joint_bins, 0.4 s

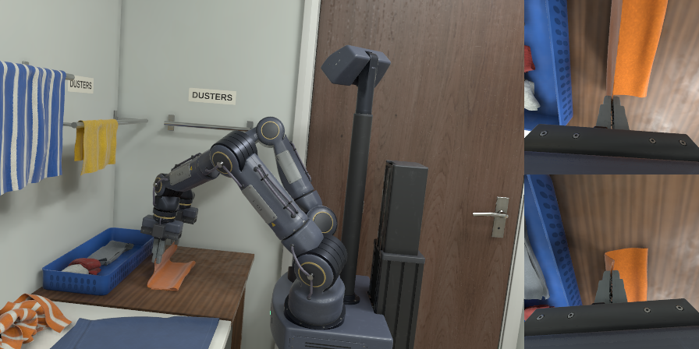R joints -16 33 -15 91 -15 52 102, 528 -200 88, 11 0 -99, -99 0 -11, 2. L joints -20 47 12 81 -34 62 -44, 527 6 88, 11 0 -99, -99 0 -11, 2. Torso joints 420. Base. Camera 131 1373 552, 8 -99 -13, -99 -9 8

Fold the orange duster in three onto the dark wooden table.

121 114 121 164 117 91 139 1 119 115 120 164 113 95 153 0 128 128 128 128
